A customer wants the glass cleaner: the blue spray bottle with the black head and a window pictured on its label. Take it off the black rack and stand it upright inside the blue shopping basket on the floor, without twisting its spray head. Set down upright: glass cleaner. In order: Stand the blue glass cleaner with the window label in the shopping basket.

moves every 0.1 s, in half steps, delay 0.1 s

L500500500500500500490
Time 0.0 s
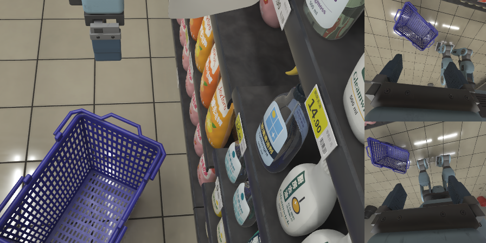C558 R482613237500600500511500401094e497572139 L480617358500600500511500401094e382574380

L500502500501500498500
L500504500500500496500
L498510499499498488500
L496518498499496479500
L499524497500494473500
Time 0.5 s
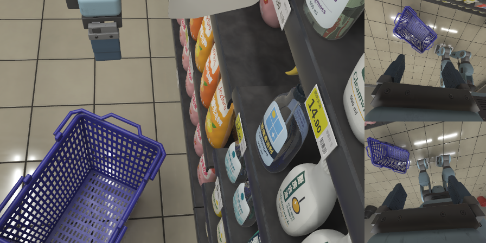C558 R482613237500600500511500401094e497572139 L480619358507600500512499401084e380578381

L505526496500494470500
L514528490501492469500
L522530484503490468500
L529528483503490468500
L534526482503488468500
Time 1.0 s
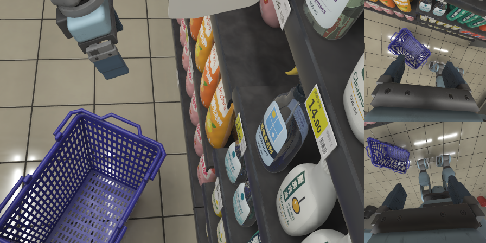C558 R482613237500600500511500401094e497572139 L483627355536593503519496402084e377614385

L543524477503486468500
L553524471505486469500
L557522473506486471500e528512499
L554518474506486476500e548560489
L554516474506486480500
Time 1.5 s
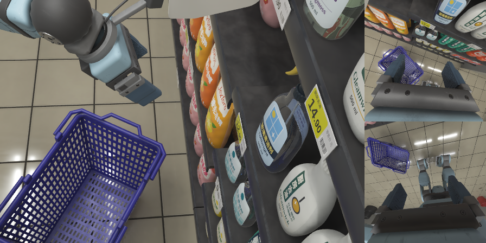C558 R482613237500600500511500401094e497572139 L496633349560579513530493405084e381624384

L564516472507484481500
L579518465508482480500e596600458
L587516458511480479500e609600442
L590516457513476480500
L591514459514476482500
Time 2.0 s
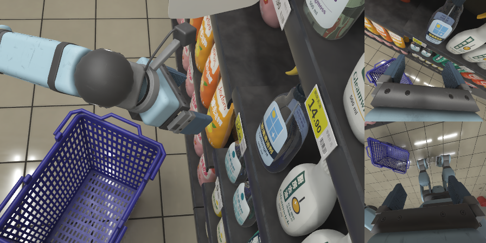C558 R482613237500600500511500401094e497572139 L517637339570565531545494411084e405649374

L588512460515476485500
L580510463515478488500
L569508468514480490500
L550506477513484493500
L532506487508490497500
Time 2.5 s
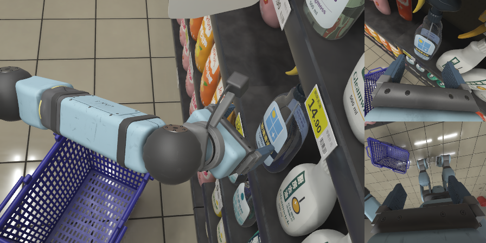C558 R482613237500600500511500401094e497572139 L539640329568551553562499422084e432660356

L516504495504496497500
hold
L499500502500500500500
hold
hold
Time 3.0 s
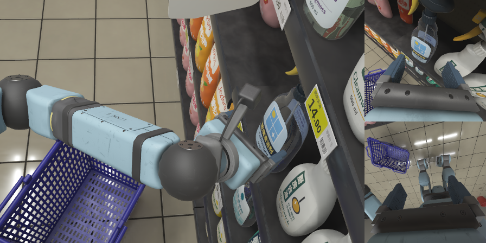C558 R482613237500600500511500401094e497572138 L542640327567548556564500424084e437661352

hold
hold
L499502502
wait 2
L499500502500500500474
L503498504504498497500
L508494506505498494500
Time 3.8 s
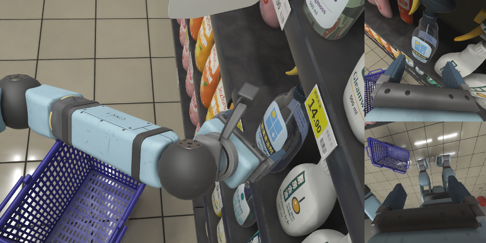C558 R482613237500600500511500401094e497572139 L542641328567548557565500424076e436661353

L517486511510496489500
L522480518515494483500e504488505
L527476521518494478500
L528474524522494475500
L528476524524494476500
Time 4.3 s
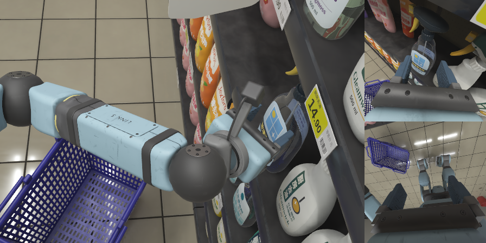C558 R482613237500600500511500401094e497572139 L548636332570529565568500427058e437659353

L529480526523494478500
L536488535515496483500
L543496543507498490500
L540498541
L533498533e512486502
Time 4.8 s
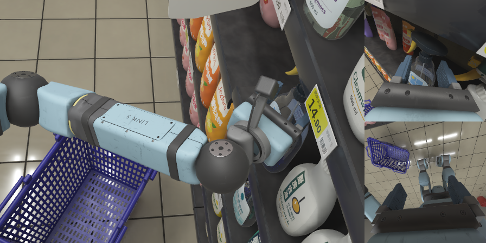C558 R482613237500600500511500401094e497572139 L558632342570509571571500430058e440658352

L526500525500500500500
L518500521500500500460
L510500512500500500460
L504500505500500500460
L502500501500500500460
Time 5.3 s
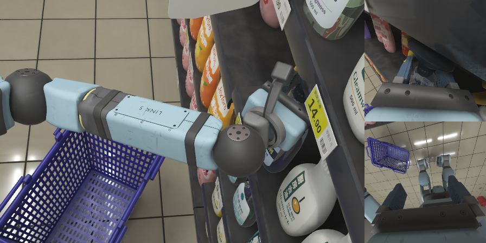C558 R482613237500600500511500401094e497572139 L563632348570509571572500430042e442656352

L502502501500500500490
L501504503500500500490
L499504502500500500490
hold
hold
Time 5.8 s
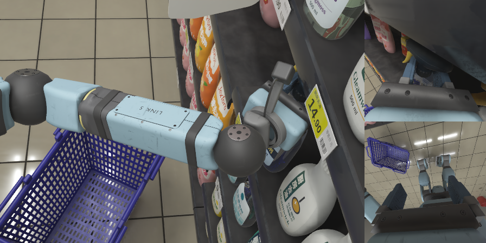C558 R482613237500600500511500401094e497572139 L563632348570508571571500430039e442656352

hold
hold
hold
hold
L499496502
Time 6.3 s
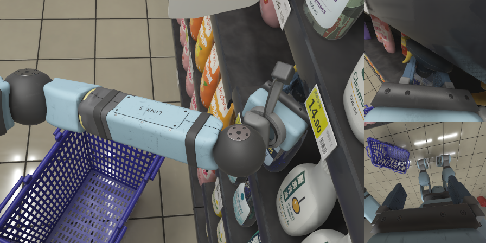C558 R482613237500600500511500401094e497572139 L563632347570508571571500430039e442656352

L497488501
L489484499
L478482495500500500500
L463486494
L448488496501498498500e470498523
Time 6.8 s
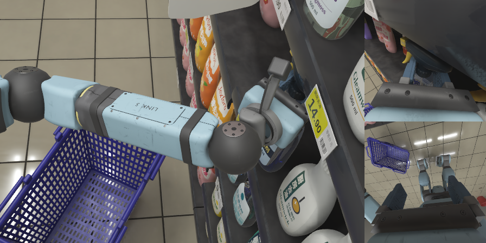C558 R482613237500600500511500401094e497572139 L560629347570509571571500430038e441655353

L430492495501494498500e460500529
L418494493501490498500e454504528
L421498492501490498500e457506523
L429504497501490498500e459506522
L432528510501492498500e449508525
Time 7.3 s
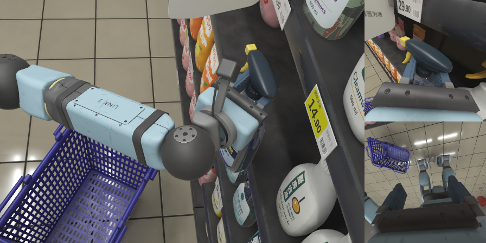C558 R482613237500600500511500401094e497572139 L540629346565509575576500435038e430656360

L431550520501494498500e433508528
L431564529503494499500e423504530
L432574535503494499500e422498529
L438578537501494498500e424494528
L440580537e428492526
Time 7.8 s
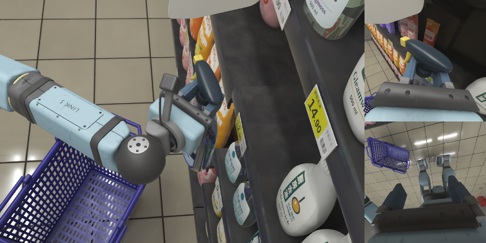C558 R482613237500600500511500401094e497572139 L522646353561508579579500439038e412657368

L444582538500496500500e434488522
L444582538
L446580539502498501500
L447582538502496501500
L448584539
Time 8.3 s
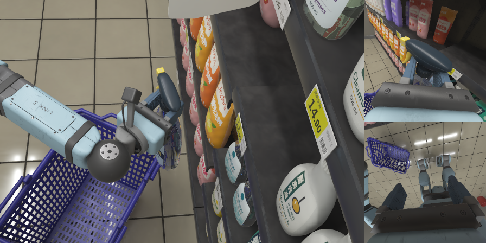C558 R482613237500600500511500401094e497572139 L506669364559507580581500441038e393654374

L451586538e464488508
L450586539502498501500e469488507
L451584538e472496501
L452586536e476502499
L454588537500498500500e478510495
